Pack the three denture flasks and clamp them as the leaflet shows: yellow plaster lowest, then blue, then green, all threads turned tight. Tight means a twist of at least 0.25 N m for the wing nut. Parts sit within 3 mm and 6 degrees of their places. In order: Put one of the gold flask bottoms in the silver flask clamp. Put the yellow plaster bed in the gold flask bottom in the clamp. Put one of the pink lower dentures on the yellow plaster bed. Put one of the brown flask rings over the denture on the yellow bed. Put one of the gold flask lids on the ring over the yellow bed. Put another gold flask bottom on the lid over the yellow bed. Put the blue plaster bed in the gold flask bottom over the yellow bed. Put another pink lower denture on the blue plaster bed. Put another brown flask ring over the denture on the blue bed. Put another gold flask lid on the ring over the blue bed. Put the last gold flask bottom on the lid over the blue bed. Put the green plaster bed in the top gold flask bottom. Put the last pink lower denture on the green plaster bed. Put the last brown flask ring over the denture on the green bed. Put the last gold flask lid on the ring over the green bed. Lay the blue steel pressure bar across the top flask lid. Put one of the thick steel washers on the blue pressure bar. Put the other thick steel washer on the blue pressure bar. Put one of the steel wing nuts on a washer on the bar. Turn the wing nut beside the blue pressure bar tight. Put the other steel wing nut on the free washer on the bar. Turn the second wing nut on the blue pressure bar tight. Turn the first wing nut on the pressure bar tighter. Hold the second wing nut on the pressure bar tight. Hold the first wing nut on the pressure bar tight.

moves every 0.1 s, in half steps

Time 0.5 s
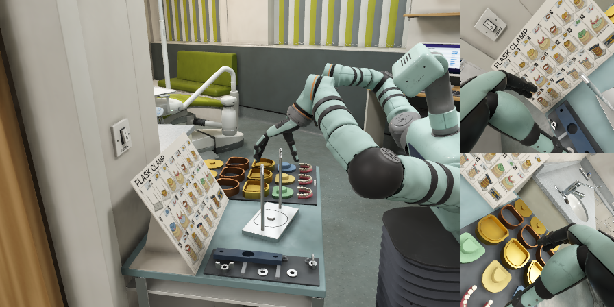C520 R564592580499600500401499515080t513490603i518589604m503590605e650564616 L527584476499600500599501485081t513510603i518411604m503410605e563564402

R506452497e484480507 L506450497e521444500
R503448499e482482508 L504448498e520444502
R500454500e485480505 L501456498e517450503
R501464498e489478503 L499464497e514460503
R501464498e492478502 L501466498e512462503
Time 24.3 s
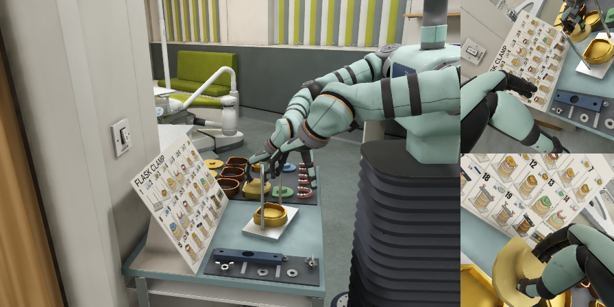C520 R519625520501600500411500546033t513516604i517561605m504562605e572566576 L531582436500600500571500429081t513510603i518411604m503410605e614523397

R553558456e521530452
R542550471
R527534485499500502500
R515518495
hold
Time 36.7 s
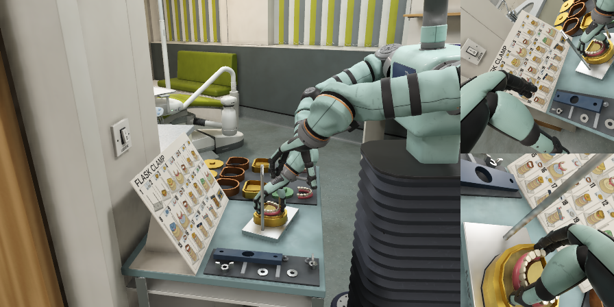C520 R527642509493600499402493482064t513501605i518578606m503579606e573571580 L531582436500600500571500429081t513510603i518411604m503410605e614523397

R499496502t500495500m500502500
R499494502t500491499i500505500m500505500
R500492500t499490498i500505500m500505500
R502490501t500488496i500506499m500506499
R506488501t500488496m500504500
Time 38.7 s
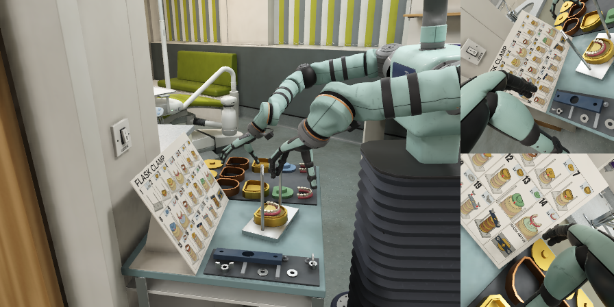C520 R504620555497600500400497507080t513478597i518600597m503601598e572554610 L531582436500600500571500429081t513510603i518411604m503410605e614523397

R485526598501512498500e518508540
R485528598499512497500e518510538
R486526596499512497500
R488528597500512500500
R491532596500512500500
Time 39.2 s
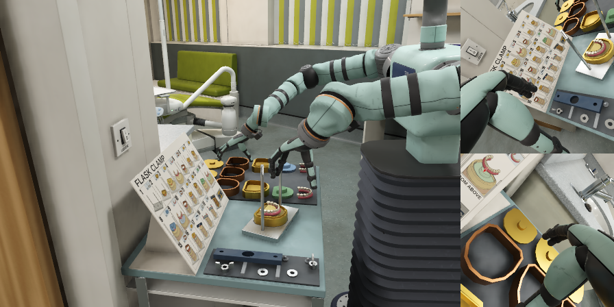C520 R500629582499600500402499518080t513478597i518600597m503601598e577556621 L531582436500600500571500429081t513510603i518411604m503410605e614523397

R494536591500508500500
R495538585500504500500
R498536568500502500500
R499532546
R500520523e499508495
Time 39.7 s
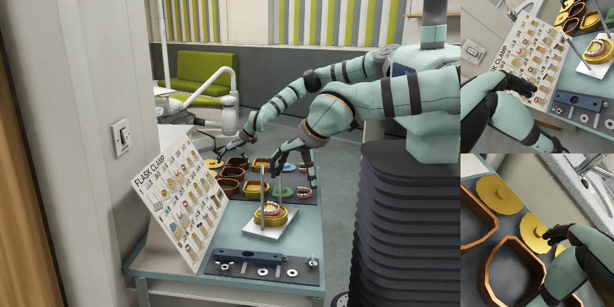C520 R498639600500600500402500521080t513478597i518600597m503601598e581562625 L532582436500600500571500429081t513510603i518411604m503410605e614523397

R502506508
R502498501
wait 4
R503498499
hold
hold
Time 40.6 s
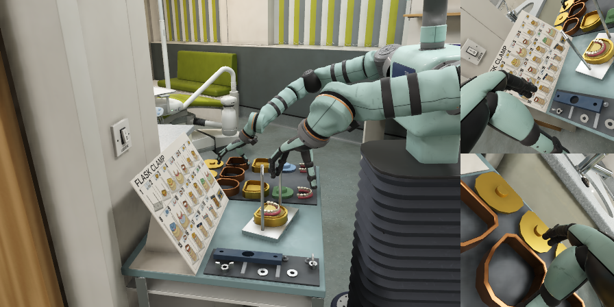C520 R498640600499600500402499521080t513478597i518600597m503601598e581561625 L531582436500600500571500429081t513510603i518411604m503410605e614523397

R504508500
R504522500
R503530499500498500500
R502534501
R502530501500500500500
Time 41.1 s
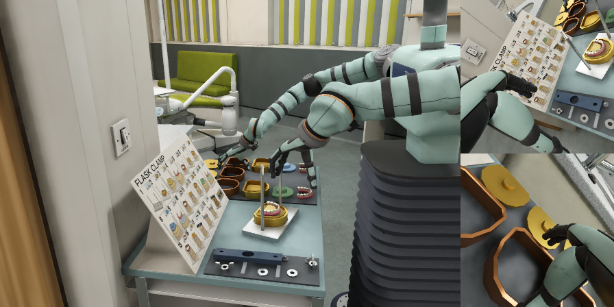C520 R498646600500600500402500520080t513478597i518600597m503601598e581566622 L531582436500600500571500429081t513510603i518411604m503410605e614523397

R502520501
R503508502
R503500502
hold
Rt500502501i500498502m501498502
Rt500505503i500496503m501495503
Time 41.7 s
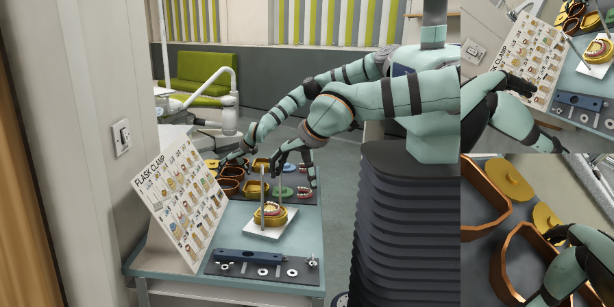C520 R498650600500600500402500521080t513478597i518600597m503601599e581568620 L532582436500600500571500429081t513510603i518411604m503410605e614523397

Ri500495503m500495503
Ri500495503m500495503
Rt500502501i500499500m500495503
Rm500495503
Rt500502500m500501499
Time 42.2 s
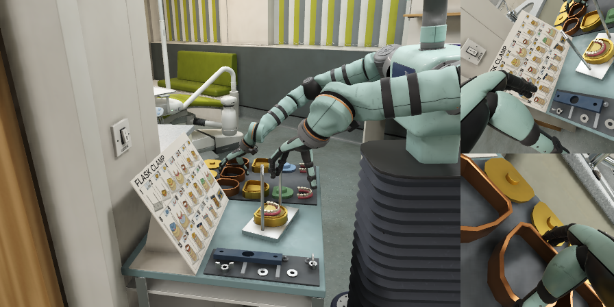C520 R498650600500600500402500521080t512483600i518597600m504594603e581568620 L531582436500600500571500429081t513510603i518411604m503410605e614523397

Rt500503502
Ri500501500
Rt500503502
Rt500505502
Rt501511503i500495502m500497501
Rt501523505i500488504m500493502
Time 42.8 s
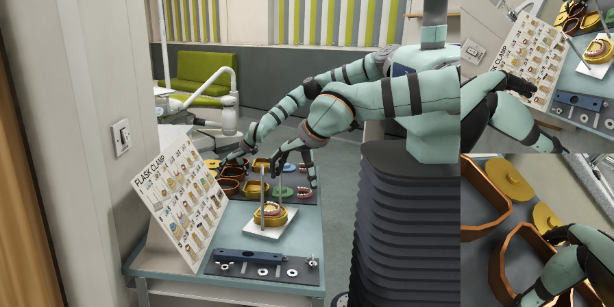C520 R498649600500600500402500521080t513488603i518597600m503596602e581568620 L532582436500600500571500429081t513510603i518411604m503410605e614523397

Rt501535503i499480505m500488502
Rt501535502i499479505m500487502
Rt500534502m500487502
Rt500532502m500486502
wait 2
R503494502
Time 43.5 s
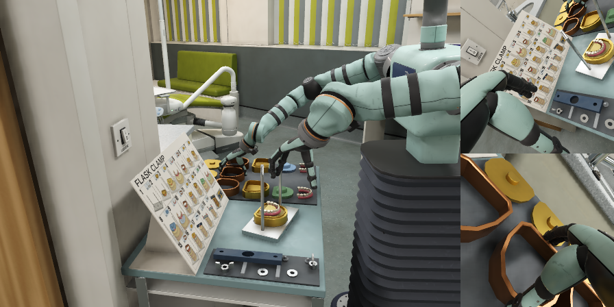C520 R498649600500600500402500521080t512492603i518595600m503595602e581568620 L532582436500600500571500429081t513510603i518411604m503410605e614523397

R503486502
R502470501
R504452498
R511434485500502500500
R517424466500504500500e496456519
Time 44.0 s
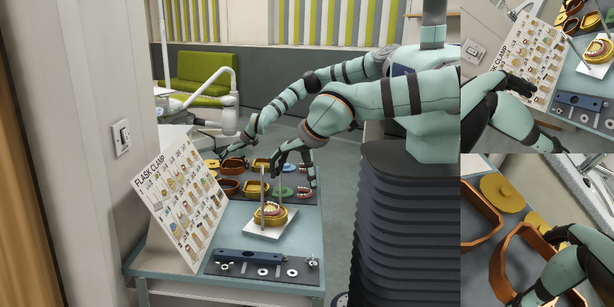C520 R499638598499600500402499522080t512492603i518595600m503595602e581563625 L531582436500600500571500429081t513510603i518411604m503410605e614523397

R520434440500506500500e488462500
R520446417500508500500e480478479
R517458402498510499500e474490462
R517466394498510499500e470496448
R518472393500510500500e468500435
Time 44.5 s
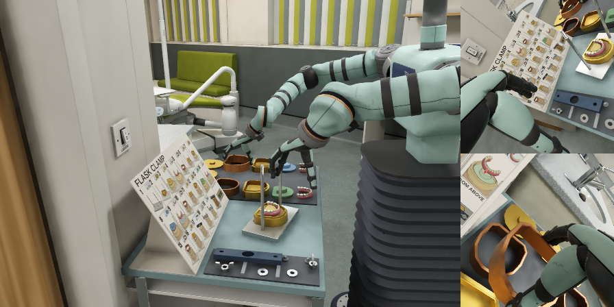C520 R504626573499600500405499530080t512492603i518595600m503595602e576557619 L531582436500600500571500429081t513510603i518411604m503410605e614523397

R519474395500508500500e470498432
R522474397500508500500
R524476398500510500500
R524474398500510500500
R524476398500508500500
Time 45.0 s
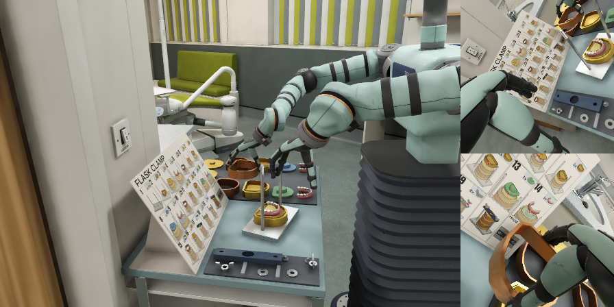C520 R510620544500600500408500539080t512492603i518595600m503595602e570556600 L531582436500600500571500429081t513510603i518411604m503410605e614523397

R529482397500508500500
R536494401500510500500e495502407
R547510410499510502500
R556526419499508502500
R559542433
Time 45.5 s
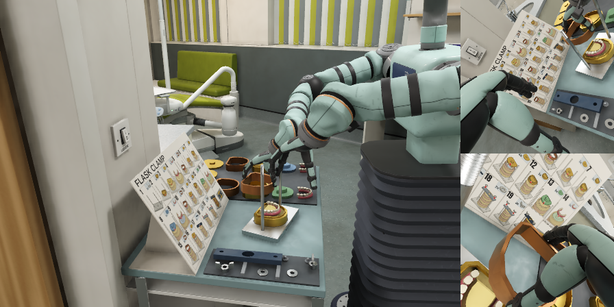C520 R521624518499600500411499546080t512492603i518595600m503595602e569559577 L531582436500600500571500429081t513510603i518411604m503410605e614523397

R558550448500502500500
R542546467
R525536484
R514518496
hold
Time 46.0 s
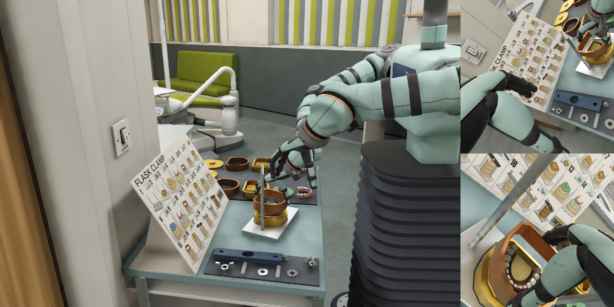C520 R529634511499600500412499547080t512492603i518595600m503595602e573567568 L531582436500600500571500429081t513510603i518411604m503410605e614523397

hold
R502496501
hold
hold
R503498502499500502500
R503500502496500502500
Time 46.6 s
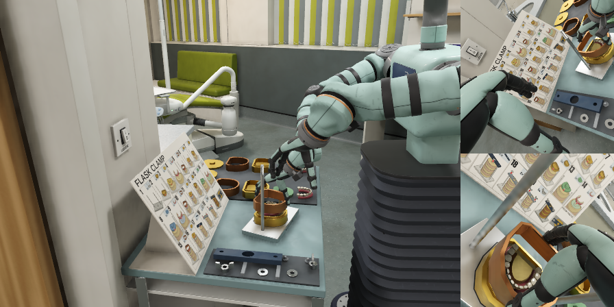C520 R529634511499600500412499547080t512492603i518595600m503595602e573567568 L531582436500600500571500429081t513510603i518411604m503410605e614523397

R503506502t500531502i500479505
R503512502
R503514502
R502512501
R501510503
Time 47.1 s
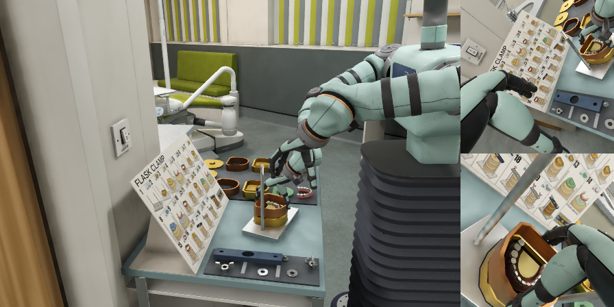C520 R529638511499600499412499547080t512491603i518595600m504595602e575569568 L531582436500600500571500429081t513510603i518411604m503410605e614523397

R502508504
R503504502
hold
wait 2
Rt500516503i500490504m500493502
Rt501500500i500500501m500500501
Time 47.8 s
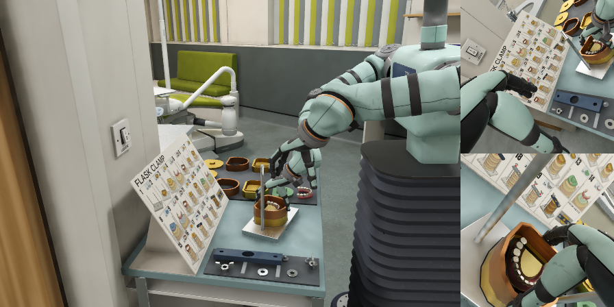C520 R529640511499600499412499547080t511491603i518596600m503596602e575570567 L532582436500600500571500429081t513510603i518411604m503410605e614523397

Rt500499499i500501499m500501499
R502500501t500499499i500501499m500501499
Rt500498499i500501499m500502498
Rt500497499i500502498m500503498
Rt500497499i500503498m500503498
Ri500502498m500500499
Rt498495498i500501500m500499500
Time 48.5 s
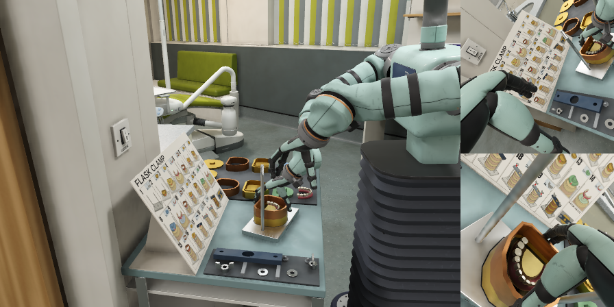C520 R529640511499600499412499547080t511486601i518601597m503600599e575570567 L532582436500600500571500429081t513510603i518411604m503410605e614523397

Rt499495497i500499501m500500501
R503486502t500495497i500498502m500501500
R503466502t502497498e492480502
R493450508t502503502i500496503m500495503e485468510
R477438519i500494503
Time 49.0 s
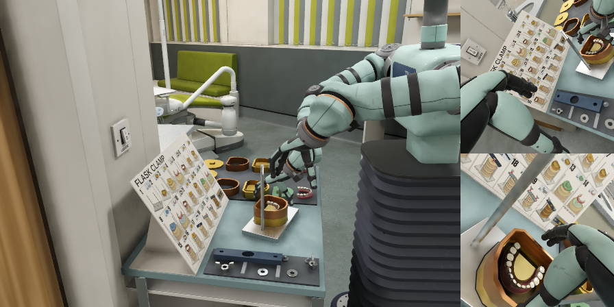C520 R528634512498600499412499547080t512481598i518599599m503599600e573566569 L531582436500600500571500429081t513510603i518411604m503410605e614523397

R462434534500498500500i500494503m500495503
R448436551500496500500i500494503m500495503
R445444568500496500500i500497502m500495502
R451452581501494498500t500502501i500497502m500496502
R461460588501494498500t500505502
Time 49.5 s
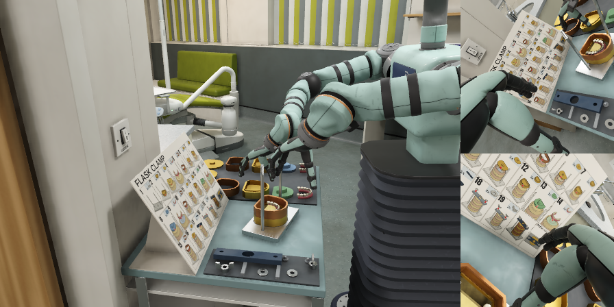C520 R515619527499600499410500543080t512485601i518591603m503591604e568557584 L531582436500600500571500429081t513510603i518411604m503410605e614523397

R472468597500494500500
R482476603500494500500t501515504i500491503m500495501e505478588
R490482605500494500500t500502501i500499500m500499500e512478588
R495484605500494500500t500508502i500494502m500496501
R498486605501494498500t500495499i500504499m500502500
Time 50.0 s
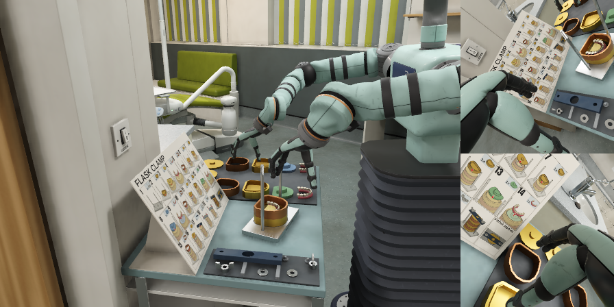C520 R510613555499600499407499538080t512494604i518586605m503588605e571551609 L531582436500600500571500429081t513510603i518411604m503410605e614523397

R497484606501494498500
R497484606500494500500
R498484605500494500500
R498482605501494498500
R498482605501494498500t500499500e539478557
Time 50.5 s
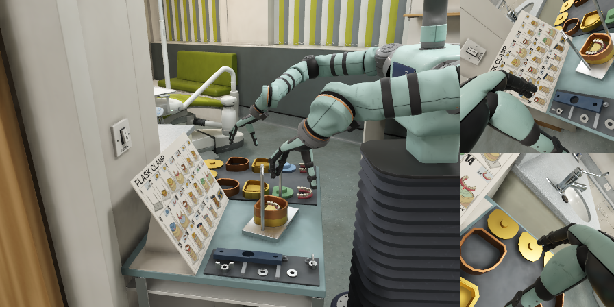C520 R508609584499600499405500532080t513490603i518589604m503589605e581547630 L531582436500600500571500429081t513510603i518411604m503410605e614523396

R495484605500494500500e539480552
R492484606500494500500e539486545
R492484606500494500500e537488540
R493482604502494501500e534486533
R493484604502494501500
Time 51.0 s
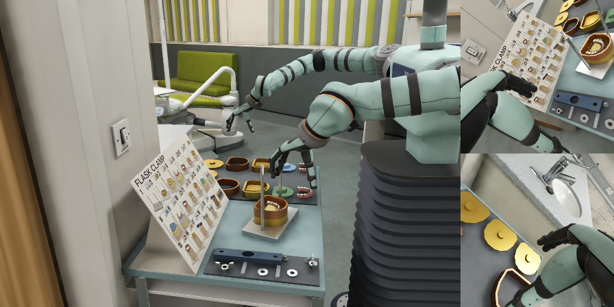C520 R506605613500600500403500526080t512489603i518589604m503589605e592543643 L531582436500600500571500429081t513510603i518411604m503410605e614523397

R493484604500494500500
R495486605500494500500
R493486604
R493486604500496500500
R494488603
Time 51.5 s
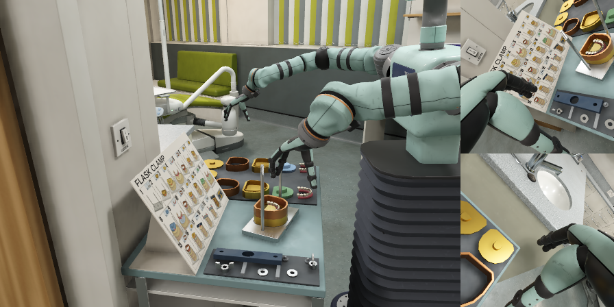C520 R503602642500600499402500521080t512489603i518589604m503589605e598542648 L532582436500600500571500429081t513510603i518411604m503410605e614523397

R494492598
R495498580502500501500
R497504558
R500506532
R502502513
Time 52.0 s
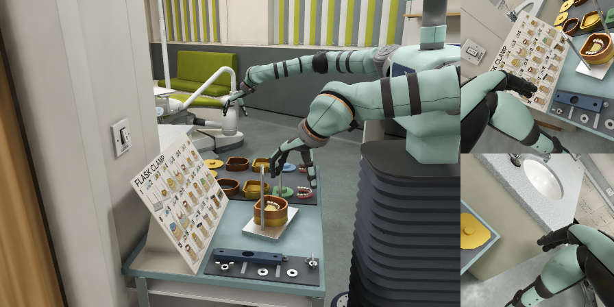C520 R502603661500600499402500521080t512489603i518589604m503589605e596546646 L531582436500600500571500429081t513510603i518411604m503410605e614523397

hold
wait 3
R501496498
hold
hold
hold
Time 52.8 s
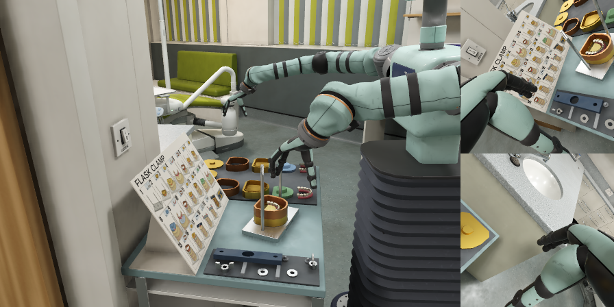C520 R502603661500600500402500521080t512489603i518589604m503589605e596546646 L531582436500600500571500429081t513510603i518411604m503410605e614523397

R503500499 L502500501
R503510499e497520498 L502510501e496512500
R503526499e499540502 L503524499e496526500
R502538501e497552505 L500536500e496536500
R500546500501500498500e497558505 L500546500e493540500
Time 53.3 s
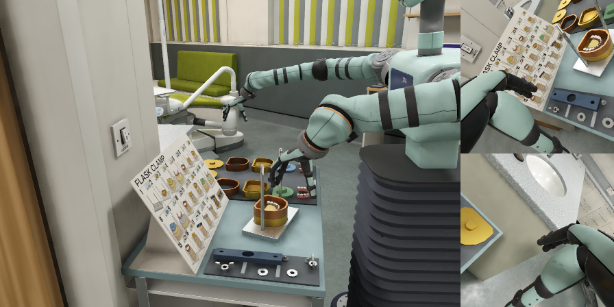C520 R502610661500600500402500521080t512489603i518589604m503589605e596553646 L531589436500600500571500429081t513510603i518411604m503410605e614528396

R502548501e499560506 L500548500e495540501
R503540499e499552509 L503540499e495534501
R503532499e499544509 L503530499e496528502
R503532499e498544508 L504532500501500498500e494530503
R504534500e498546508 L503534499e493530505
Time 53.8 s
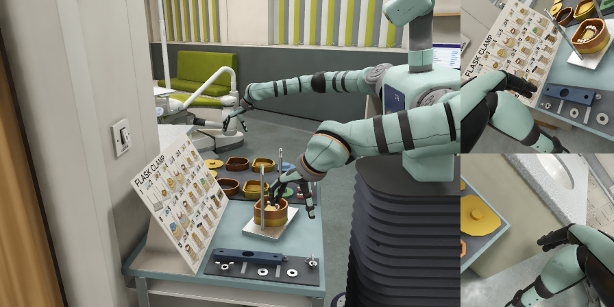C520 R502622661501600500402501521080t512489603i518589604m503589605e597567649 L531601436501600500571499429081t513510603i518411604m503410605e613536397

R503538499e498546508 L500536500e493528505
R500534500e498544508 L502534501e494524506
R502534501e497546510 L503534499e493524508
R503538499e497548510 L503538499e493524508
R503536499e497548510 L504536500e492524509
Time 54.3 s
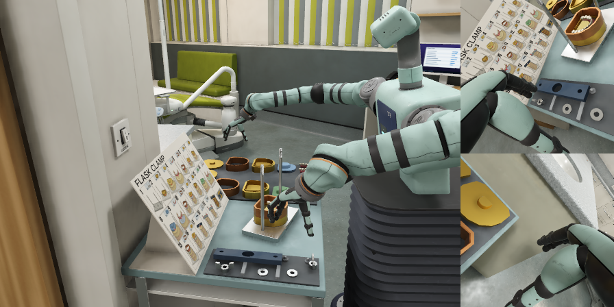C520 R501634661501600500402501521080t512489603i518589604m503589605e597580652 L531612437501600500571499429081t513510603i518411604m503410605e612543399

R503532499e497546510 L503534499e494522510
R503532499e498546511 L503534499e494524510
R503532499e498548511 L503534499e494526510
R503526499e498546511 L503528499499500502500e498526511
R503516499e499538509 L504518500e503524511
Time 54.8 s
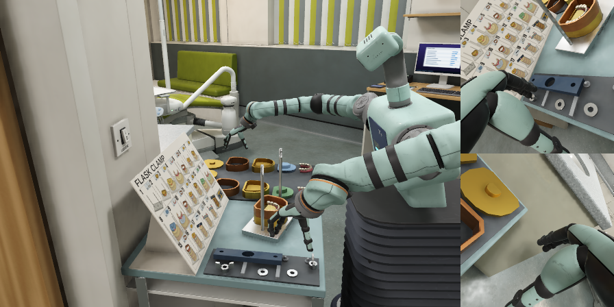C520 R502643661501600500402501521080t512489603i518589604m503589605e598592656 L531622437500600500571499429081t513510603i518411604m503410605e611548403

R504500500499500502500e500522504 L505504499e502516504
L505496499502500501500
R504494500
hold
hold
